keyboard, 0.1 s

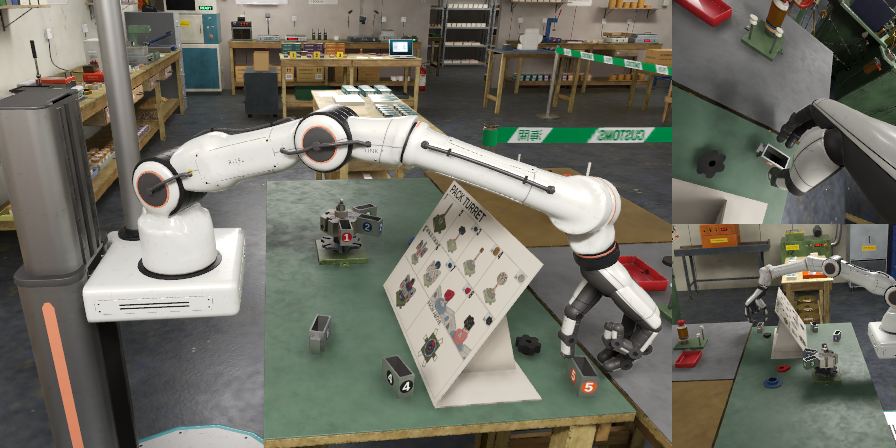R 446 558 782, -23 97 1, 97 23 -3, 51, tips 21 31 176, 34 102 178, 9 102 178, -14 57 94, -30 56 84. Base. Camera 1489, 0 38 92, 100 -1 0

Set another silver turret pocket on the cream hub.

> f2 x1 thumb 0 2 0 index 0 -3 0 middle 0 -3 0
